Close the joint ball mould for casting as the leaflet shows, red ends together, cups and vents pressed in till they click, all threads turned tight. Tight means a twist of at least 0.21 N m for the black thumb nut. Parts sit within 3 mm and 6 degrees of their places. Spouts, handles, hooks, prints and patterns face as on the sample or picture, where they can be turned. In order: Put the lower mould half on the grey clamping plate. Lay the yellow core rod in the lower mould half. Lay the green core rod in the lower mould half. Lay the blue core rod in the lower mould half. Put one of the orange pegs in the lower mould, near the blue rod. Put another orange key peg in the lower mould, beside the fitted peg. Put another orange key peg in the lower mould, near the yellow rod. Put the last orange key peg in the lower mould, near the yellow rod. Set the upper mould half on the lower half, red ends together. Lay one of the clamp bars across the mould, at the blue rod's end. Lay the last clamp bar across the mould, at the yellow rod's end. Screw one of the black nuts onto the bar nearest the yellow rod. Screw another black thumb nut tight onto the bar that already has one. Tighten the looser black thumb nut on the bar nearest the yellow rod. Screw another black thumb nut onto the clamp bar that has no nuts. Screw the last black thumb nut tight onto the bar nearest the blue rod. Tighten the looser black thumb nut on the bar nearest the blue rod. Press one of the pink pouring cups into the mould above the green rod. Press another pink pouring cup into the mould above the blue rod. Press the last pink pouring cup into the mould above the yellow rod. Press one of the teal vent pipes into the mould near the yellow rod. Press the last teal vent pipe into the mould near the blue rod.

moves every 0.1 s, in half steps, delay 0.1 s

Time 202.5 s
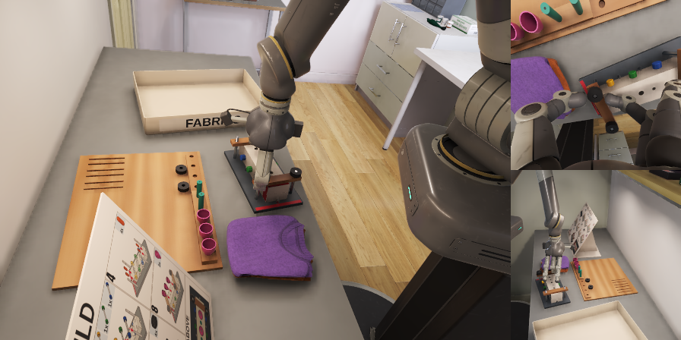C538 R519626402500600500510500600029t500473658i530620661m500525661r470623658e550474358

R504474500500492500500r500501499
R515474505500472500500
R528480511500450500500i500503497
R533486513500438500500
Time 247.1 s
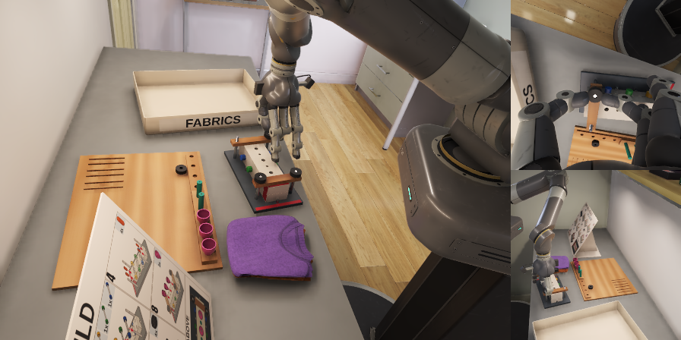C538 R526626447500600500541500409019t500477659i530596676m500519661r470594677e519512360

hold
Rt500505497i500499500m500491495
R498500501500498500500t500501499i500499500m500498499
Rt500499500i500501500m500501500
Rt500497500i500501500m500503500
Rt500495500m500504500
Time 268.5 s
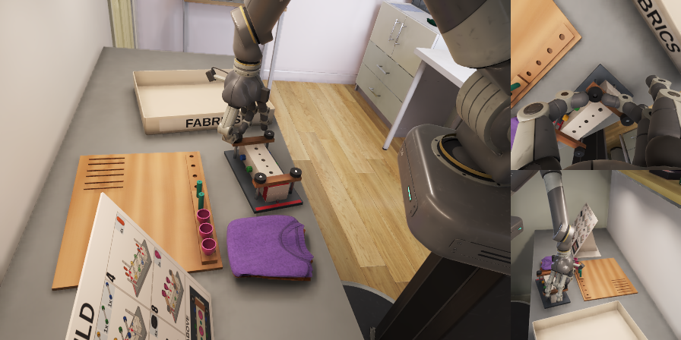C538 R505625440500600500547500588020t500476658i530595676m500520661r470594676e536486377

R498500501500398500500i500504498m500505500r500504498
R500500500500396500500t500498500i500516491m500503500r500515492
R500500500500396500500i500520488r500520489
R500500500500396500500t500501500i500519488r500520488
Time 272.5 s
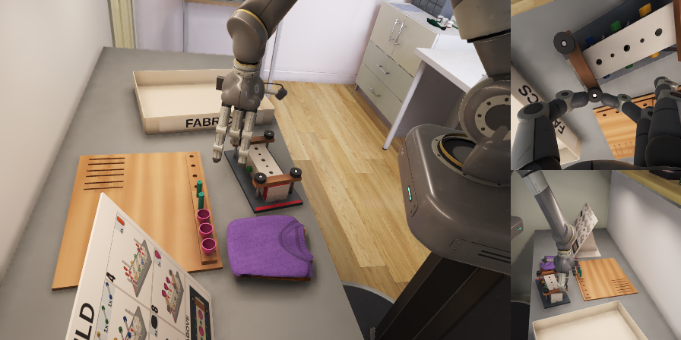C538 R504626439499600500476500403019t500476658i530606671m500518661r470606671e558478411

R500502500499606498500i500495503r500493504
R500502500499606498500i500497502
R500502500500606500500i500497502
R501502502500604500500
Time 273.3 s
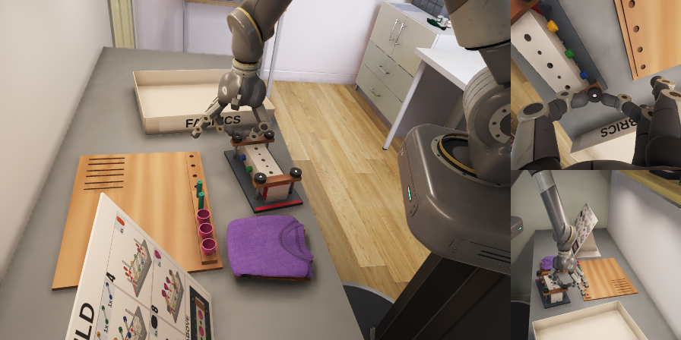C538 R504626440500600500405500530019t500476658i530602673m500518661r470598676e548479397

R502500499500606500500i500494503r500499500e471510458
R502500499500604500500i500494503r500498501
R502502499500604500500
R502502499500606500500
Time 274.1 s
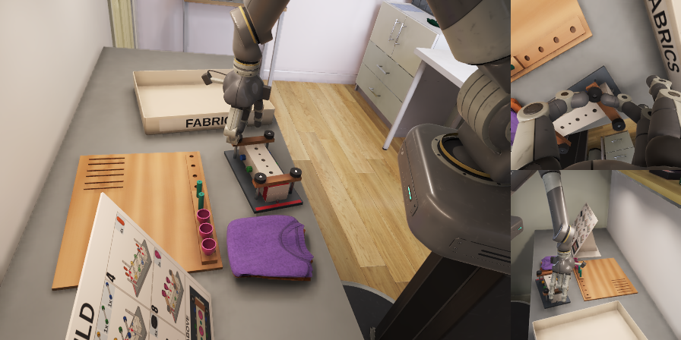C538 R505626440500600500536500593019t500476658i530595676m500518661r470595677e537485380

hold
hold
R499500498500498500500
Rt500507497m500488494
R499500498500494500500t500502499m500496498
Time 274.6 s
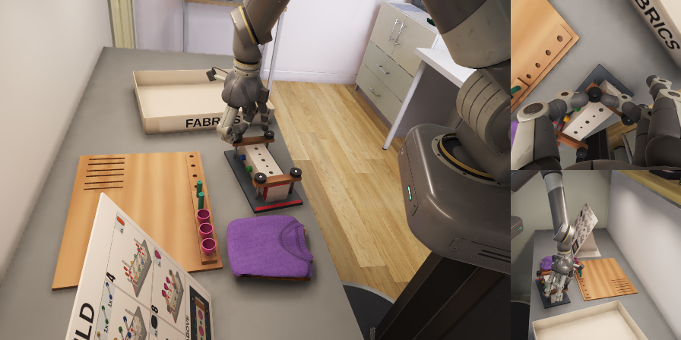C538 R505626440500600500552500585019t500476658i530595676m500518661r470595677e535487376

R499500498500482500500t500499500m500501500
R499502498500448500500t500497500m500502500
R500502500500412500500t500496500m500504500
R498500501500396500500t500496500m500504500
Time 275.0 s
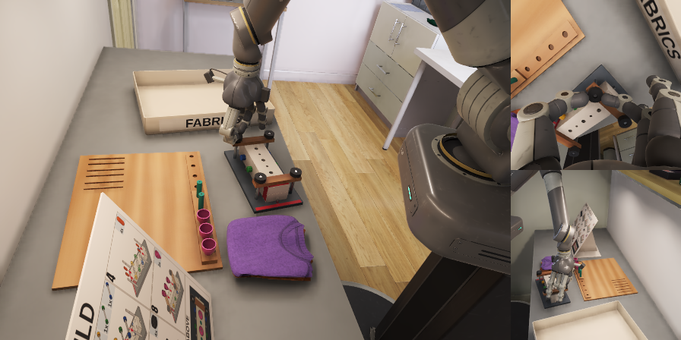C538 R505626440500600500535500594021t500476658i530595676m500520661r470595677e536485379

R498498501500394500500t500498500
R500498500499396498500i500513493m500503500r500514493
R500500500499396498500t500501500i500517491m500501499r500520488
R499500498500396500500i500517490r500521487
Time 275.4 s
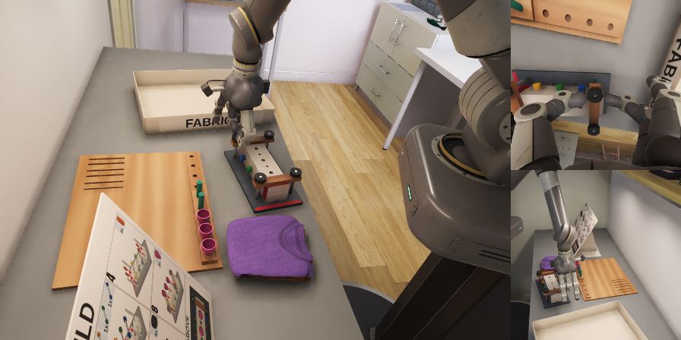C538 R504626440500600500456500590028t500473658i530597675m500524661r470597676e542481388

R500500500498396501500i500516489r500517488e523492532
R500500500500396500500i500512491r500512491
R499500498500398500500i500511491r500507494
R499498498500398500500r500504496
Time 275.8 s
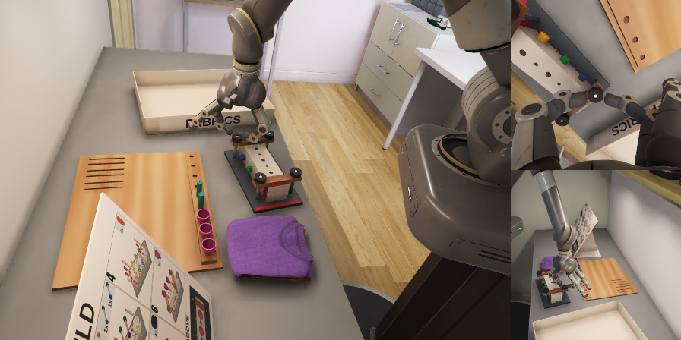C538 R504626440500600500405500530027t500474658i530618663m500524660r470620661e547479395

R502500499500396500500
R502500499500396500500i500504497r500504496
R500500500500396500500r500503497
R500500500500396500500i500503497r500503497
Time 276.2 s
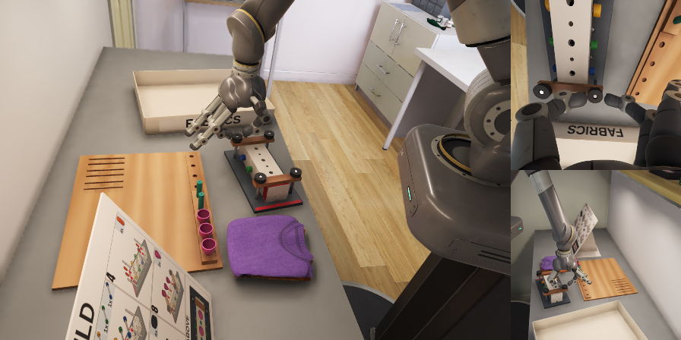C538 R504626439500600500413500452027t500474658i530622660m500524660r470620661e552478403

R502500499500398500500i500501499r500503497
R502500499500398500500r500503497
R502500499500396500500r500503497
R500500500500396500500
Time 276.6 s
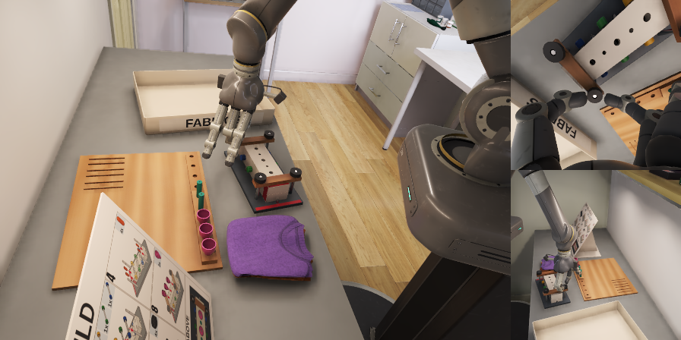C538 R505626439500600500474500403027t500474658i530625657m500524660r470619662e558478410

R500500500500396500500r500506494e516504526
R503500501499396498500
R502500499499404498500
R501500502500442500500
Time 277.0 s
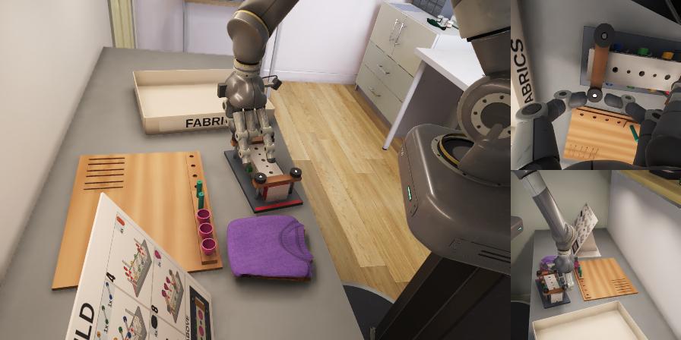C538 R505626439500600500553500415027t500474658i530625657m500524660r470618662e562479416

R500500500501482502500
hold
hold
Rt500504500m500496500
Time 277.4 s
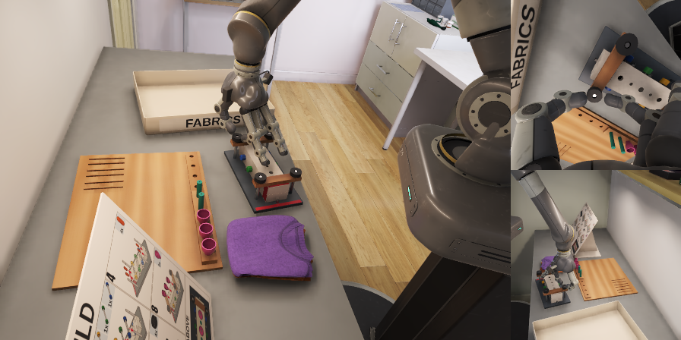C538 R505626439500600500573500432027t500474658i530625657m500524660r470619662e564479419

Rt500505500m500495500
Rm500495500
Rt500499500m500495500
Rm500495500
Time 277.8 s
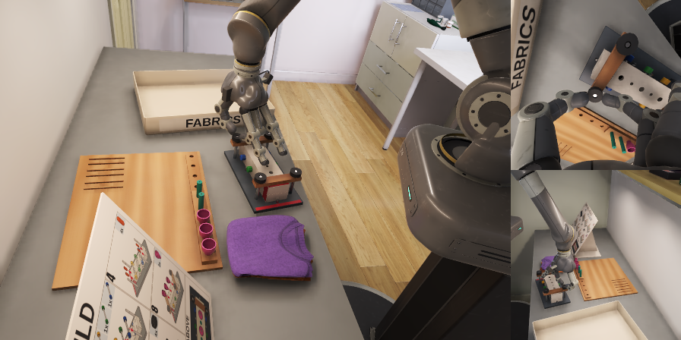C538 R505626439500600500573501431020t500477659i530625657m500519660r470619662e564479419

Rt500500499m500499499
Rt500504498i500497503m500496497r500504496
Rt500508496i500493506m500491494r500501500
R500500500500506500500t500509495i500493506m500488493r500496503
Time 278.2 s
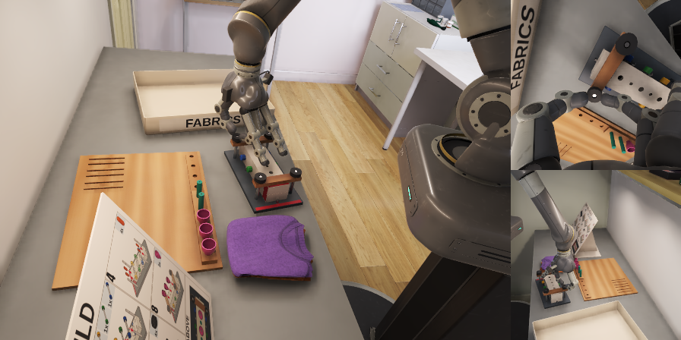C538 R505626439500600500573500431019t500476658i530624658m500518660r470619662e564479418

R500500500500544500500t500509496i500492506r500494505
R500500500500586500500t500510496i500492506m500486494r500492506
R500500500500604500500i500492506m500486493r500492506
R500500500500606500500i500492505r500493504
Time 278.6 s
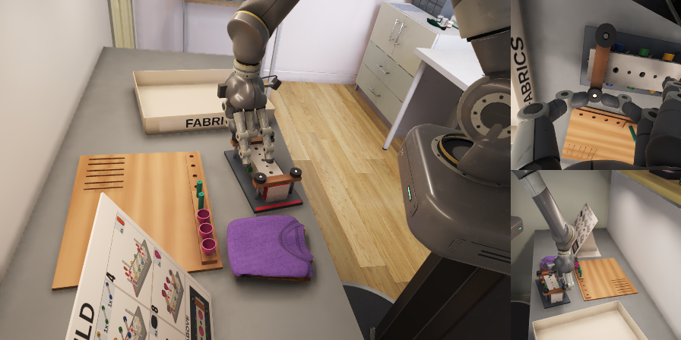C538 R505626439500600500536501407019t500476658i530614665m500518660r470612667e562479416

R500500500498606501500i500492505r500496503
R500500500498606501500i500492505
R500500500499604498500i500492505r500496502
R500500500499604498500i500492504r500499500e473500463
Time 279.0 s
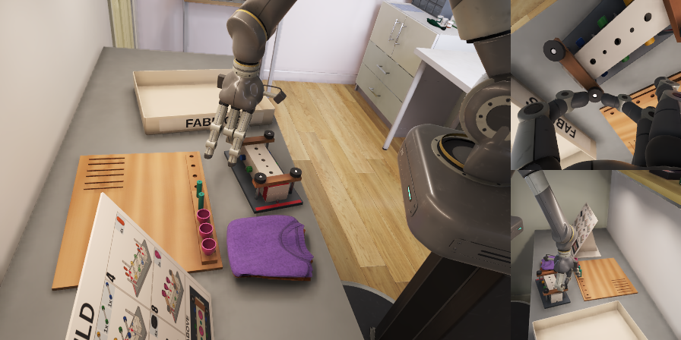C538 R504626439500600500456500410019t500477658i530605671m500519661r470608670e557478409

R500500500500606500500
R500500500500606500500
R500500500500604500500t500509495i500496502r500507496
R500502500500604500500
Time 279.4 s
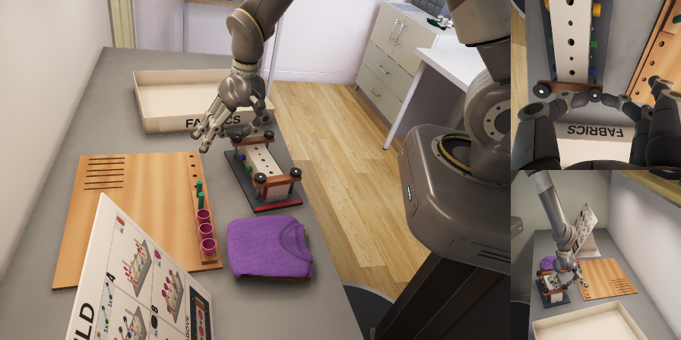C538 R504626439500600500404500470019t500477659i530598675m500519661r470601674e552478402

R500502500500606500500
R502500499500604500500
R502500499502604499500
R502500499502606499500
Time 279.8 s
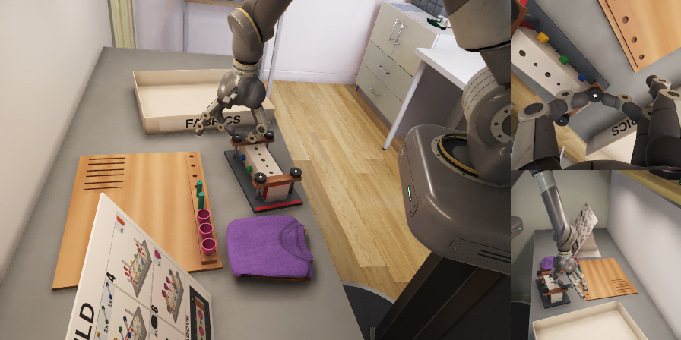C538 R504626440500600500413500549019t500477658i530595676m500519661r470607671e547479395

R502500499500606500500e472514459
R502502499500604500500
R502500499500604500500
R502500499500604500500
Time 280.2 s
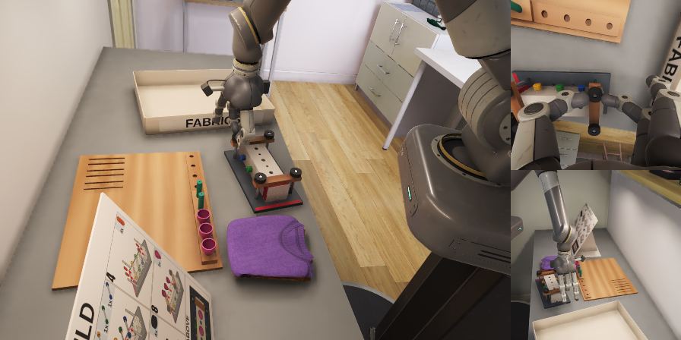C538 R505626440500600500477500597019t500477658i530595676m500519661r470607671e541482386

R502502499500606500500
R501500497500598500500
R499500498500560500500
hold
